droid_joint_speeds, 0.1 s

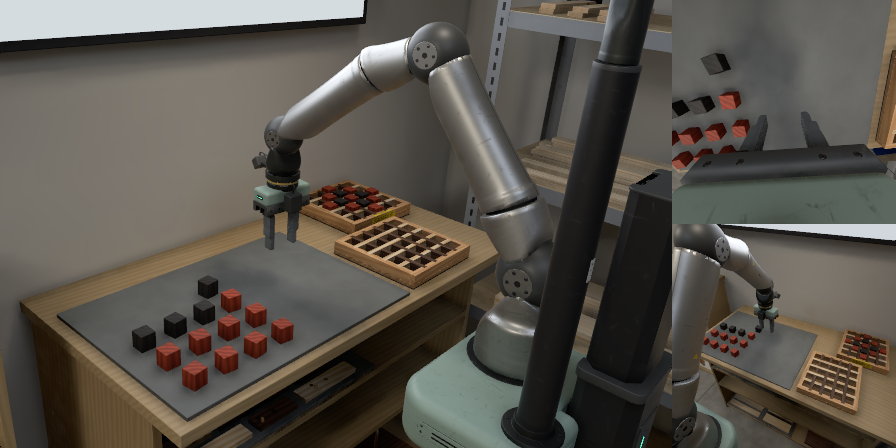R joints -1 30 7 99 -5 51 14, 562 55 935, 0 0 -100, -8 -100 0, 48. Torso joints 499. Camera -338 930 1530, 60 -69 -40, -74 -67 6

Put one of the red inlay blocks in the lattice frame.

[-0.37, 0.20, 0.04, -0.25, 0.00, 0.05, 0.41, 0.56, 0.000]
